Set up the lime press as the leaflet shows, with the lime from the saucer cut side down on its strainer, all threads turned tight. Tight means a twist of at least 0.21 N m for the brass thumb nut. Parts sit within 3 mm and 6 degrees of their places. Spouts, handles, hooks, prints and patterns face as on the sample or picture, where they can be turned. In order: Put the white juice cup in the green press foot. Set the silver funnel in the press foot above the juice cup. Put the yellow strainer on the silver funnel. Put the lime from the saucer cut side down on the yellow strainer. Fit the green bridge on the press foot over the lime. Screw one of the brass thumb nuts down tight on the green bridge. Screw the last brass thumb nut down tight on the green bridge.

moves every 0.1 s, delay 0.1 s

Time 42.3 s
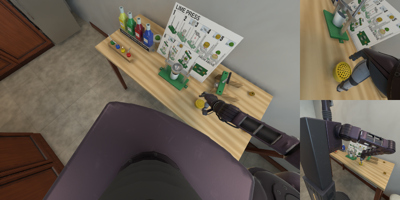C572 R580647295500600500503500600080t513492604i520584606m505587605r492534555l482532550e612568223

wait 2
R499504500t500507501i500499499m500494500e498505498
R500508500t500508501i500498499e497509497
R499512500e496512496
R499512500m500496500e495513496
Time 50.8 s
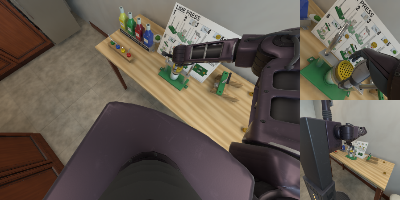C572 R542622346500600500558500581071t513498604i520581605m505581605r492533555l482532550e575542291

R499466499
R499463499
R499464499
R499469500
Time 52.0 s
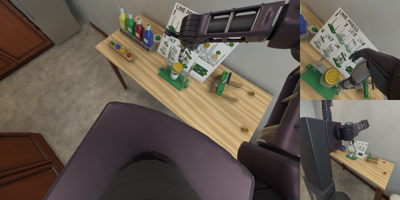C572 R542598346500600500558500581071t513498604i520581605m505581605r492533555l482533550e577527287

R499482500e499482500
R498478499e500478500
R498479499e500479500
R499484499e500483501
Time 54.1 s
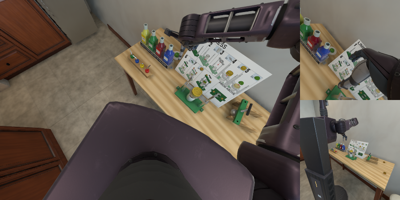C572 R542599346500600500558500581071t513498604i520581605m505581605r492533555l482533550e576527288

B536559536
B537561537
B538562537
B537561536
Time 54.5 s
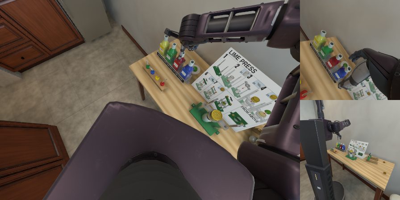C572 R542599346500600499558501581071t513498604i520581605m505581605r492533555l482533550e577527287

B537561536
B537560536
B535556534
B533554533
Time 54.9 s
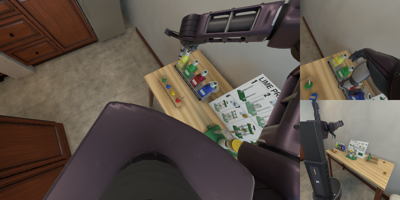C572 R542599346500600499558500581071t513498604i520581605m505581605r492533555l482533550e577527287

B531551531
B529547528
R499499498 B526541525
B522535521
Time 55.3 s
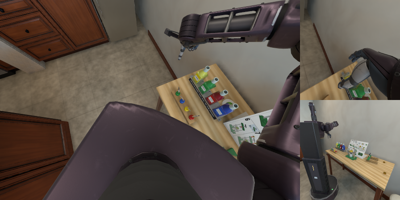C572 R542599346500600499558500581071t513498604i520581605m505581605r492533555l482533550e578527287

B519530518
B516525515
B511518511
B507511507
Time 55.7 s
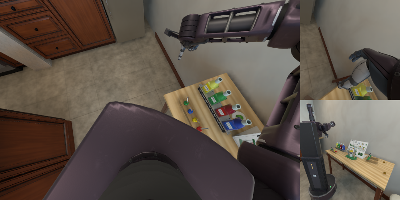C572 R542599345500600499558500581071t513498604i520581605m505581605r492533555l482533550e578527286

hold
hold
hold
hold
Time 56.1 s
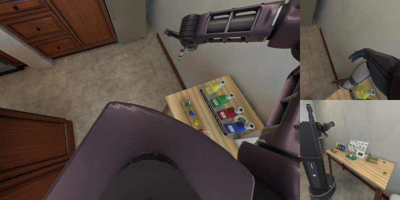C572 R542599346500600500558500581071t513498604i520581605m505581605r492533555l482533550e577527288

hold
hold
hold
hold
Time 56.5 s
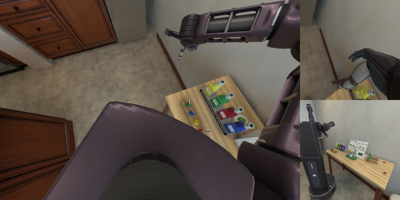C572 R542599346500600499558500581071t513498604i520581605m505581605r492533555l482533550e577527287

hold
R502500497t500505500i500495500m500495500
R506501494
R514502489500501500500i500495500
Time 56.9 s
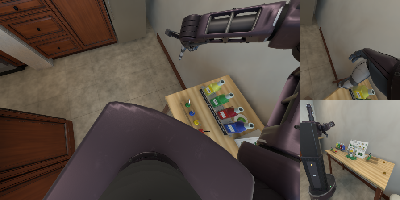C572 R544599345500600500558500581064t513501605i520578605m505578605r492533555l482533550e579527286

R521503484500503500500t500505500m500498500e514492488
R529505478500506500500t500501500i499500500e515487485
R534505474500510500500i500499500
R539506471500514500500i500499500
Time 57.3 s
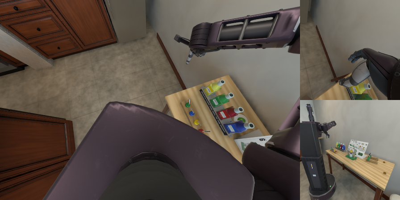C572 R555601337500600500565500576059t513504605i520576605m505576605r492533555l482533550e586524280

R540507471500518500500i501500500
R540507471500520499500e514493483
R538506472499520499500e512490483
R537505472499519500500e514495481
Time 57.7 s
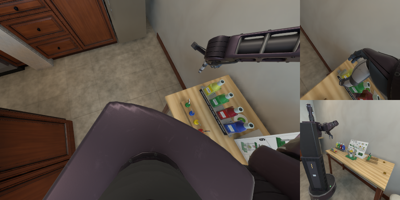C572 R572604325500600500583500556060t513503605i520576605m505576605r492533555l482533550e593522272

R538506472500520500500e518502478
R539507472500520499500i499500500
R539507472499520499500
R538506471499520500500
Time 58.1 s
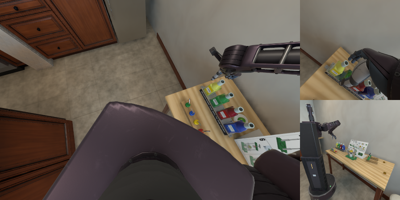C572 R589607313500600500596500530060t513503605i520576605m505576605r492533555l482533550e601524263

R538506472500519500500
R538506472500519499500
R539506472500520499500
R538506472500520499500e511505476
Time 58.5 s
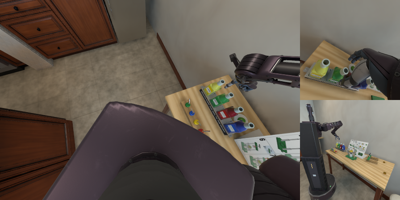C572 R606610302499600500600501502060t513503604i520576605m505576605r492533555l482533550e608527252

R538506472500520500500e509505478
R538506473500520500500
R538507472500520499500
R538509472499519499500
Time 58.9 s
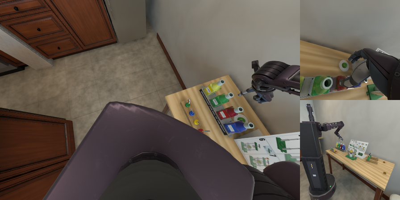C572 R623613290499600501596501472060t513503604i520576605m505576605r492533555l482533550e612530242

R537512473499519500500
R535517475500519500500
R533523476500520499500
R530529478500520499500
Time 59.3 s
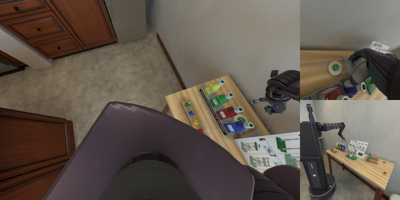C572 R638620279499600500584501446060t513503604i520576605m505576605r492533555l482533550e613536237

R526534481500519499500
R521541484500519499500
R517545487500518499500e496539516
R512547491500515500500e493543516
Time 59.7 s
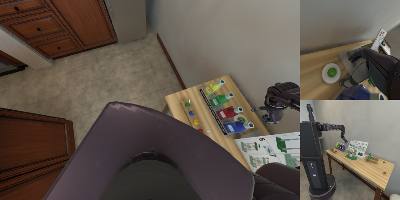C572 R648637272500600500566500425060t513503604i520576605m505576605r492533555l482533550e613548243

R508545494500510500500e490542515
R504538496500505499500e489535513
R501530498500503499500e489529509
R499520499e492521504
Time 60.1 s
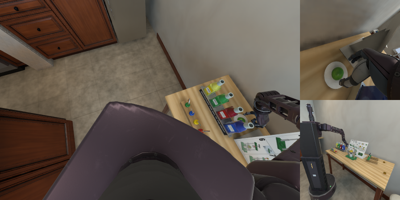C572 R651654270500600500558500419060t513503605i520576605m505576605r492533555l482533550e608564248

R499511499e496514501
R499505500
R499502500
hold
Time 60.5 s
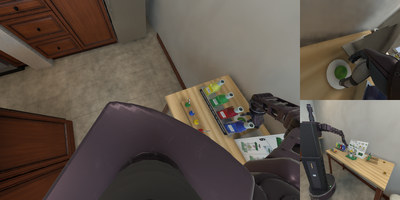C572 R651657270500600500558500418060t513503604i520576605m505576605r492533555l482533550e607568249

hold
R499504500t500504500i500496500m500496500
R499510500t500505500i500498500m500498500
R499513500t500503500i500497500m500497500
R499513500t500506500i500497500m500497500
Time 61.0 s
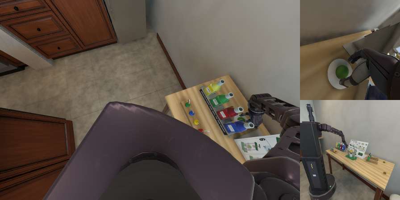C572 R651660270500600500558500419054t513507605i519573605m505573605r492533555l482533550e605571251

R498511500t499500500i501500500m501500500
R498508500i500499500m500499500
R499503500t500498500
hold
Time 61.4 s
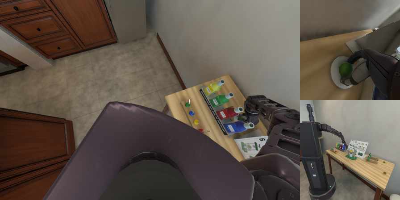C572 R651665270500600500558500419051t512508605i520572605m505572605r492533555l482533550e603575252

hold
Rt500505500i500495500m500495500
hold
Ri500495500m500495500
Rt500504500i500495500m500495500
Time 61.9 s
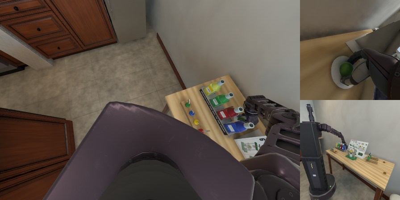C572 R651665270500600500558500419043t513511605i520567605m505568605r492533555l482533550e602575252

Rt500504500i500495500m500495500
Rt500499500i500495500m501500500
Rt500501500i500499500m500499500
Rt500506499i500498499m500497499r500500499
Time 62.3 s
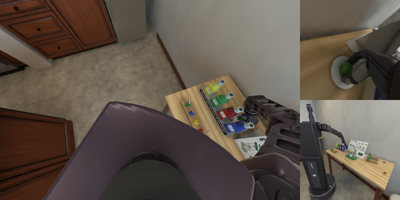C572 R651665270500600500558500419040t513511605i520563606m505565606r492533555l482533550e603575252

Rt500509499m500496499r500500498l501500498
R499496499t500507499i500498500r500500497
R499491499
R498482500501499500500r500500498l500500498
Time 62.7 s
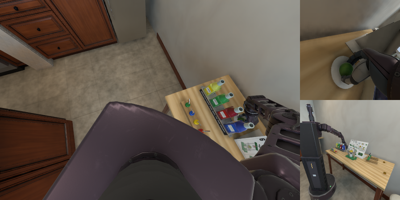C572 R651664270500600500558500419038t513513604i520563605m505565605r492533553l482533548e604574252

R497473501501498500500m500496499
R495466502500494500500i500497499r500501498
R492461503500490500500l500501499
R489461505500485500500t501507499l500501499
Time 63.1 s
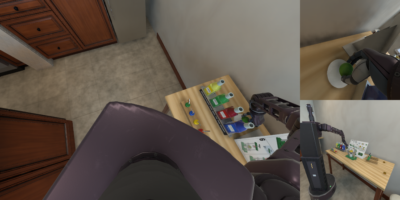C572 R650652271500600500563500422038t513513604i520563605m505565605r492534551l482533546e610560245

R487464507500482500500t501508499i499497500m500495499r499501499l500501499
R484467509500481500500r499501498l500501499
R482469510500481500500l500501499
R481471512500481500500l500500499
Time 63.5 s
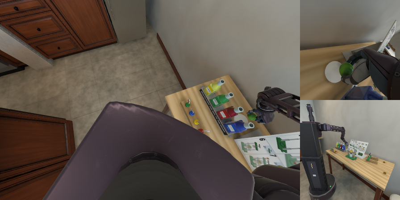C572 R645637274500600501581500441037t513513604i520563605m505564605r491535549l482535545e614549236

R479472513499481500500
R478473513499481500500
R476475514500481500500
R475477515500481500500e500485495
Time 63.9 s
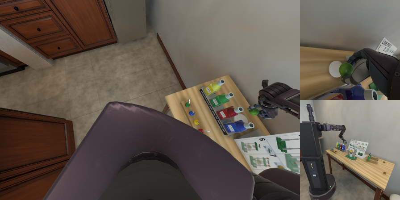C572 R636626280501600500594500466037t513513604i520563605m505564605r491535549l482534544e615543231

R474478516500481500500
R474479517500481500500
R473480517500481500500
R473481517500481500500
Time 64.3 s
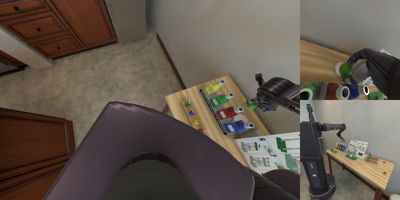C572 R626617286501600500600499493037t513513604i520563605m505564605r491535549l482534544e615538231

R473482517500481500500
R473482518500481501500
R472481518500481500500
R471480518500481500500
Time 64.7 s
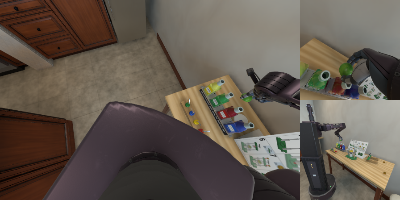C572 R615609294500600501598500521037t513513604i520563605m505564605r491535549l482534544e614535232

R470479518500482500500
R466477521500486500500e495484517
R462473525500490500500t499508499e490474528
R459472527e481463539
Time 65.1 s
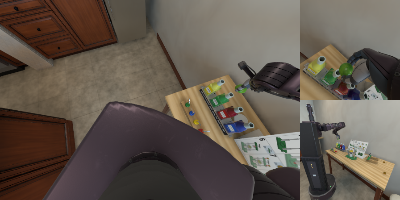C572 R601600302501600501590499543037t513513604i520563605m505564605r491535549l482534544e611528241

R457472527e472455543
R457472527e464453543
R457474527e461459539
R456481527e457467538
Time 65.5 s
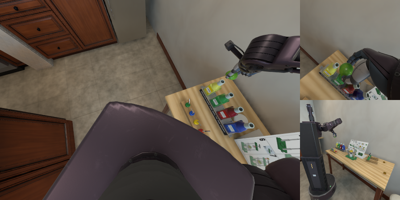C572 R584589313501600500589499545037t512513604i520563605m505564605r491535549l482534544e597509258

R455490528e459481538
R461507525e468499536
R469522520
R482529511
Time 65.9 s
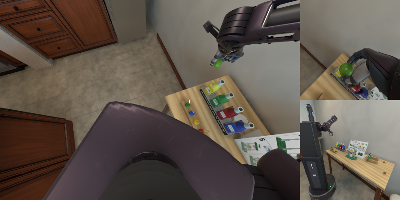C572 R568588324501600500589499545037t512513604i520563605m505564605r491535549l482534544e584507273

R491527505
R497520501
R498512500
R498506499
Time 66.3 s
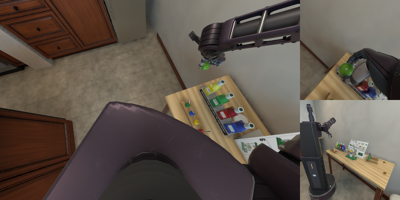C572 R564598326500600500589500545037t512513604i520563605m505564605r491535549l482534544e581513279

hold
Rt501508499
hold
hold
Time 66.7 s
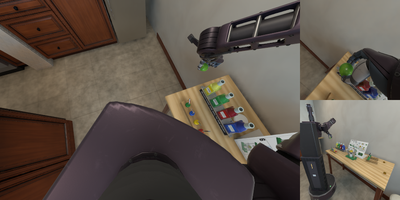C572 R564599326500600500589499545037t512513604i520563605m505564605r491535549l482534544e582514279

B498497499
B494492497
B490485495
B485479493
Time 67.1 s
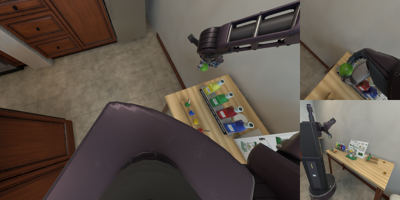C572 R564599326501600500589499545037t513513604i520563605m505564605r491535549l482534544e583513276

B481474492
B478469490
B474464488
B471459486
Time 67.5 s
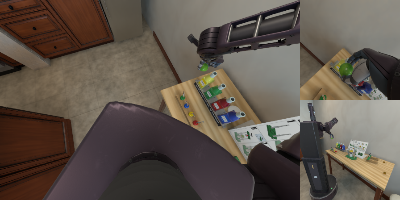C572 R564599326500600500589499545037t513513604i520563605m505564605r491535549l482534544e583513276

B468455485
B465451484
B462448483
B460445481
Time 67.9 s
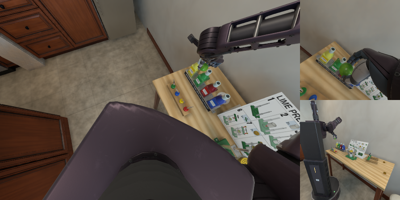C572 R564599326500600500589500545037t513513604i520563605m505564605r491535549l482534544e584513274

B459444481
B458442481
B457441481
B457441480
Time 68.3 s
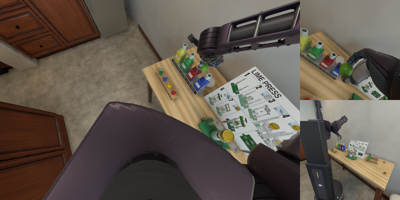C572 R564599326500600500589499545037t513513604i520563605m505564605r491535549l482534544e584513275

B457441480
B458443480
B460444481
B462447482
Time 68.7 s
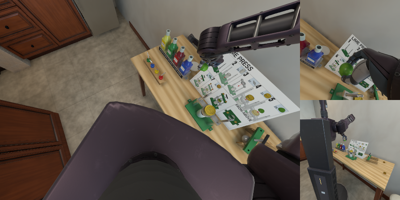C572 R564599326500600501589500545037t513513604i520563605m505564605r491535549l482534544e583513276

B463449483
B465452484
B468455486
B471460487
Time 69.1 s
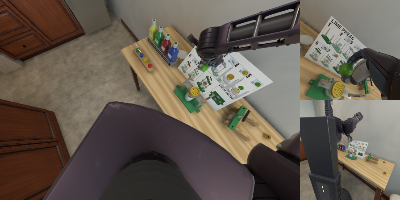C572 R564599327500600501589499545037t513513604i520563605m505564605r491535549l482534544e583514277

B474465488
B479470490
B483475492
B487481493
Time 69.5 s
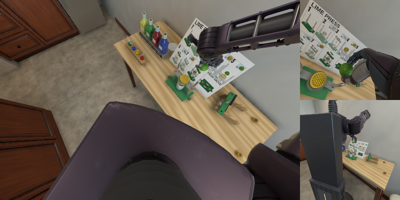C572 R564599327500600501589499545037t513513604i520563605m505564605r491535549l482534544e582514278

B490487495
B495493498
hold
hold
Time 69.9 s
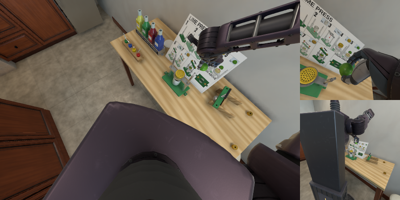C572 R564599327500600501589499545037t513513604i520563605m505564605r491535549l482534544e581514280

hold
hold
hold
hold
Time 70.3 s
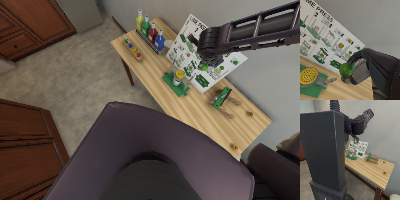C572 R564599326500600500589500545037t513513604i520563605m505564605r491535549l482534544e582513279

hold
hold
R496501502
R493503504
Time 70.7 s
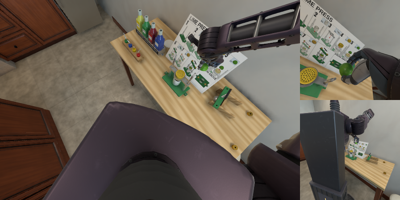C572 R564599326500600500589499545037t513513604i520563605m505564605r491535549l482534544e581514279

R489507507500498500500
R485511510500496500500
R480516514500493500500
R477522517500491500500
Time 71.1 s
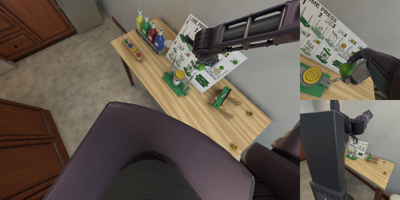C572 R560603330500600500588500548037t513513604i520563605m505564605r491535549l482534544e577518284

R476529519500489500500
R477535518500488500500e491536516
R482537514500488500500e496539512
R487536509501490500500e498536508
